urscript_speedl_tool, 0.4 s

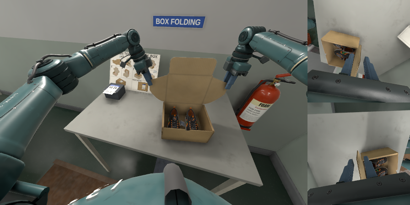R 363 286 460, -1 100 -2, -8 -2 -100, 28. L -18 288 497, 37 93 -6, 9 3 100, 28. Base. Head 9 41. Camera 526, 0 66 75, 100 0 0

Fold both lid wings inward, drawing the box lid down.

speedl(in_tool([0.000, 0.001, 0.002, 0.00, 0.00, 0.01]), a=5) # right
rq_move(190) # right
speedl(in_tool([0.000, -0.001, 0.002, 0.00, 0.00, 0.00]), a=5) # left
rq_move(190) # left
set_base([0.000, 0.000, 0.000])
set_head([0.00, 0.00])
